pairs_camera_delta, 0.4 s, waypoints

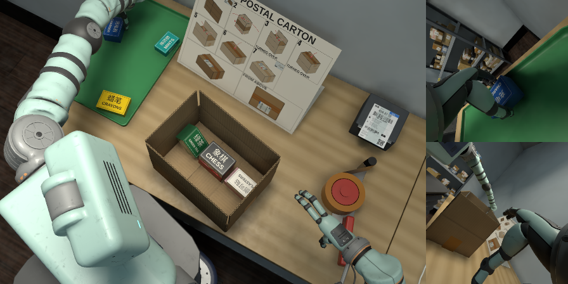R 219 177 1047, -40 -11 91, -45 -84 -30, 81, tips 13 -31 88, 18 110 90, 4 111 91. L -307 -364 1428, 0 54 84, 98 16 -10, 59, tips 13 -3 105, 17 -75 105, 3 -75 105. Base. Camera 1245, 1 -35 -94

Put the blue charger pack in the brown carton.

R: position x=+0 y=+0 z=+0 rotation rx=+0.2 ry=+0.1 rz=+0.0 thumb thumb_x=+0 thumb_y=+0 thumb_z=+1 index index_x=+0 index_y=+0 index_z=+0 middle middle_x=+0 middle_y=-1 middle_z=+0 | L: position x=+0 y=+0 z=-1 rotation rx=+0.1 ry=+0.4 rz=+0.5 grip=-15 thumb thumb_x=+0 thumb_y=-7 thumb_z=+0 index index_x=+0 index_y=+9 index_z=+0 middle middle_x=+0 middle_y=+9 middle_z=+0 | base forward=+0 left=+0 turn_left=+0.0
